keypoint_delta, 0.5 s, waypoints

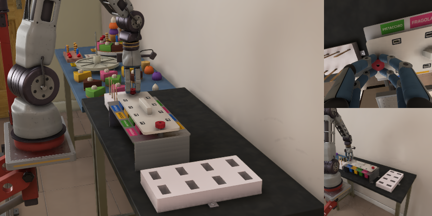R -115 555 1704, 0 100 1, 12 0 -99, 4, tips 18 -10 146, 18 10 146, -18 11 146, -18 -10 146. Camera 698, 0 35 94, 100 1 0

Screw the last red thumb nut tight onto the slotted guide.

R501502500529500512471501488t500489500i500511500m500510500r500489500
